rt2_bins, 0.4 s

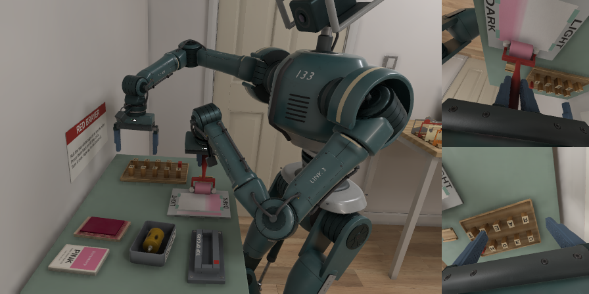R 472 -294 109, 0 0 -100, 91 -42 0, 110. L 296 -124 118, -20 -50 -84, 93 -37 0, 18. Base. Camera 615 698 520, -38 -85 -37, -92 38 7

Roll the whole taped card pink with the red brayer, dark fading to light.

0 128 128 128 128 128 128 0 148 180 127 128 128 128 255 128 128 128
